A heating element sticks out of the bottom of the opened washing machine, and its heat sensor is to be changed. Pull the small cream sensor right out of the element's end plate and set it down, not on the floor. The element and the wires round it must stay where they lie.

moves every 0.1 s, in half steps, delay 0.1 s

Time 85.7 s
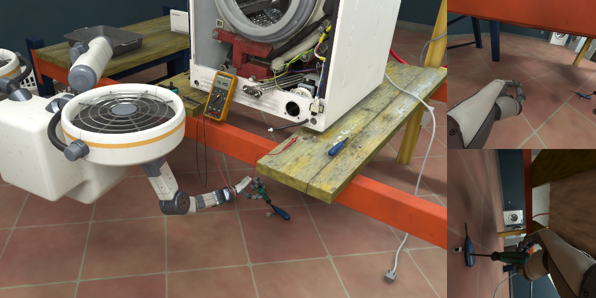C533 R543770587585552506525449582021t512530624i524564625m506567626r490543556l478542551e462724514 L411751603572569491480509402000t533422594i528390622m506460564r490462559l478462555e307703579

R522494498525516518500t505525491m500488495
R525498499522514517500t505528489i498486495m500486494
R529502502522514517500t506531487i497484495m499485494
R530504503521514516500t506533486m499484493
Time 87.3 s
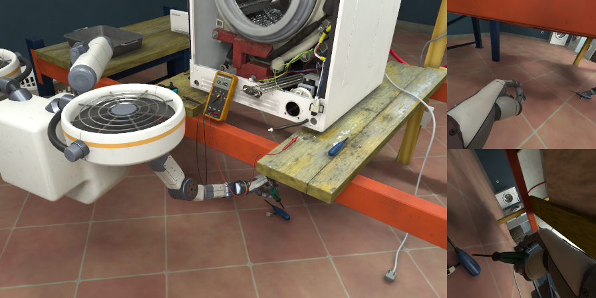C533 R555773592575566502551440562020t513530624i524564625m506566625r490543556l478542551e469721530 L411751603572569491480509402000t533422594i528390622m506460564r490462559l478462555e307703579

R491516496
R484508489
R479506484t508533486i497484494m499485494
R478506483
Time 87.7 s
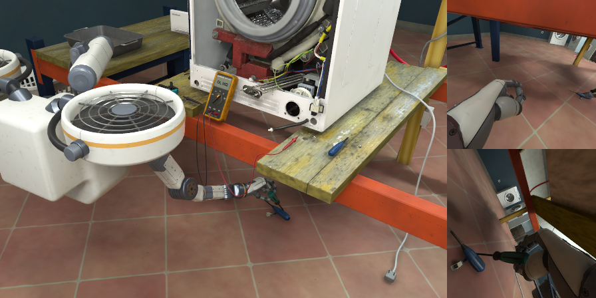C533 R552776590574567502552441562020t515530624i524564625m506566625r490543556l478542551e467722529 L411751603572569491480509402000t533422594i528390622m506460564r490462559l478462555e307703579

R477504485
R477502485
R479500484t503534485m500488495e471512482
R479500484498500501500e472512484
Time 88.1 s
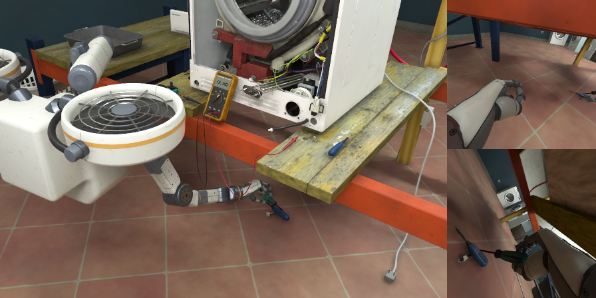C533 R548776587574567502552441562020t518529624i523564625m506564625r490543556l478542551e464724525 L411751603572569491480509402000t533422594i528390622m506460564r490462559l478462555e307703579

R477502485
R479500484
R479500484t501534485
R477502485
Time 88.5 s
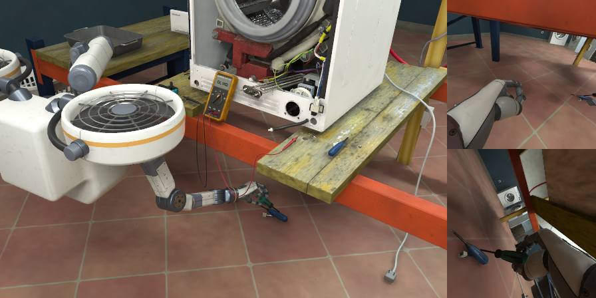C533 R543776583574568502552442563020t518530624i523564625m506564625r490543556l478542551e458726520 L411751603572569491480509402000t533422594i528390622m506460564r490462559l478462555e307703579

R477502485
R479500484t500530487i499485495m500490496
R480500486t500533485i498483494m500488495
R481502488t500530487i498485495m500489496
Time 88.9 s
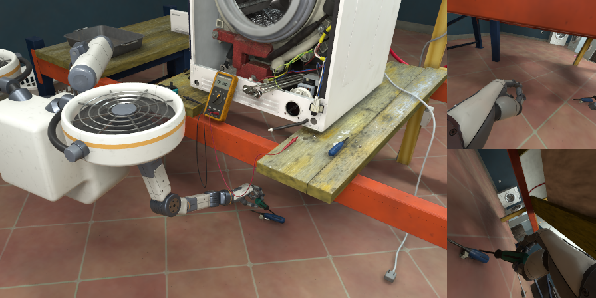C533 R539776581574568502552442562020t516530624i524564625m506565625r490543556l478542551e454727516 L411751603572569491480509402000t533422594i528390622m506460564r490462559l478462555e307703579

R489500493t501531487i497484495
Rt503524491i498488496m500490496
Rt503523492
hold
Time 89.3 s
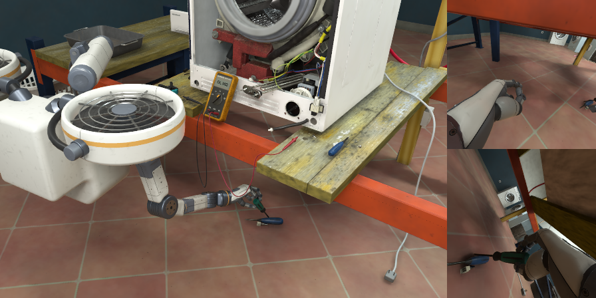C533 R537776579574568501552442562020t513530624i524564625m506567625r490543556l478542551e452727514 L411751603572569491480509402000t533422594i528390622m506460564r490462559l478462555e307703579

R503500501499500498500
R506498503498496497500
R511496507497492495500
R515496510497490495500
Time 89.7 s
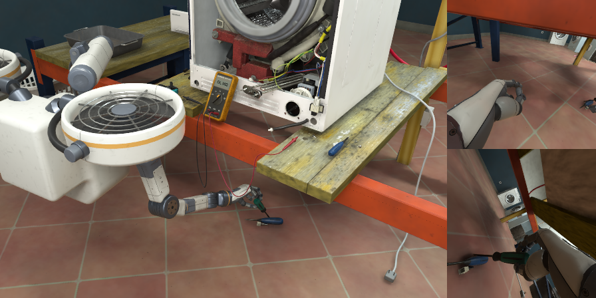C533 R538776580575566502550442564020t513530624i524563625m506567625r490543556l478542551e453727514 L411751603572569491480509402000t533422594i528390622m506460564r490462559l478462555e307703579

R518494510497490495500
R518494508497490495500t505524492i498489497
R520498502494490494500
R521502499494492494500
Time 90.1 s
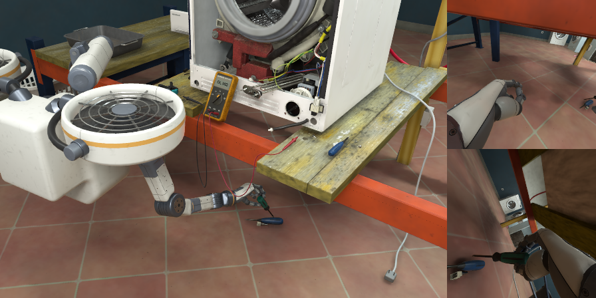C533 R541775582577563506543442569020t513530624i524564625m506567625r490543556l478542551e458726514 L411751603572569491480509402000t533422594i528390622m506460564r490462559l478462555e307703579

R522502498497492495500t506526490i498488496m499489496
R521502499497492495500t506529488i498486495m499487495
R520502495495492496500t506532487i498485495m499486495
R509500488t506533486i498484494m500485494
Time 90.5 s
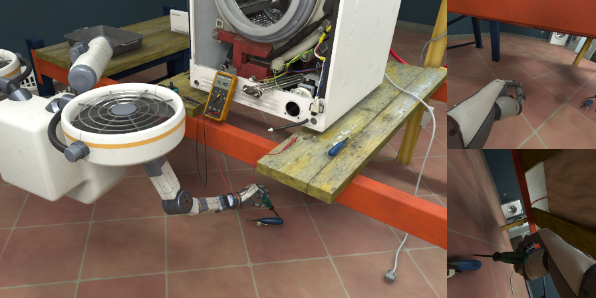C533 R546776581579560509536443574020t514530624i524564625m506567625r490543556l478542551e465723513 L411751603572569491480509402000t533422594i528390622m506460564r490462559l478462555e307703579

R497500479499498498500i497484494
R489500474
R489500474
R489500474
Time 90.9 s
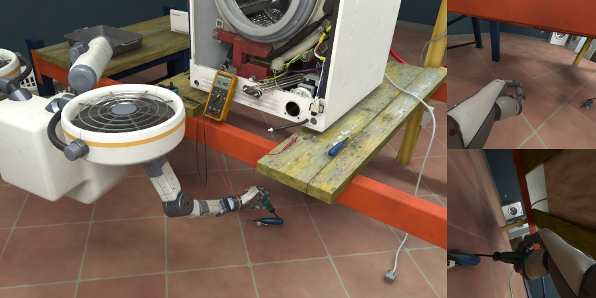C533 R545776576580560510534443575019t514530624i524563625m506566625r490543556l478542551e465722508 L411751603572569491480509402000t533422594i528390622m506460564r490462559l478462555e307703579

R489500474
R489500474
R489502474
R489502474
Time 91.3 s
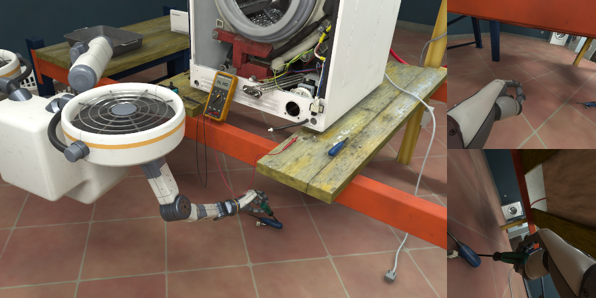C533 R543776570580560509534443575019t514530624i524563625m506566625r490543556l478542551e464722503 L411751603572569491480509402000t533422594i528390622m506460564r490462559l478462555e307703579

R489502474
R488500477
R491500480
R495500487
